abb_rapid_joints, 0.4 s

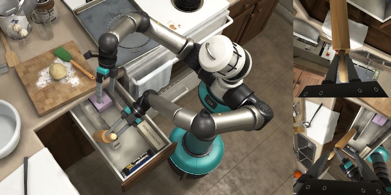R joints 131 57 -101 84 115 -91 -82, 456 -249 466, 33 28 -90, -85 -32 -42, 80. L joints 116 -11 -115 90 -131 79 -36, 521 -140 340, 92 2 -39, -21 87 -45, 21. Torso joints 208. Camera 744 295 1585, -32 -34 -88, -78 63 4
T_ROB_R: MoveAbsJ [131.2,56.9,-100.5,83.9,115.1,-90.5,-81.8], vmax, fine, tool0;
T_ROB_R: g_MoveTo 79.7;
T_ROB_L: MoveAbsJ [116.1,-10.8,-115.2,90.3,-130.8,79.2,-35.5], vmax, fine, tool0;
T_ROB_L: g_MoveTo 21.4;
Set_torso [208.1];

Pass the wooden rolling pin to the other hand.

T_ROB_R: MoveAbsJ [126.9,55.3,-98.8,77.5,122.8,-88.3,-72.9], vmax, fine, tool0;
T_ROB_L: MoveAbsJ [123.4,-9.2,-116.5,94.1,-129.9,76.6,-49.6], vmax, fine, tool0;
T_ROB_L: g_MoveTo 0.5;
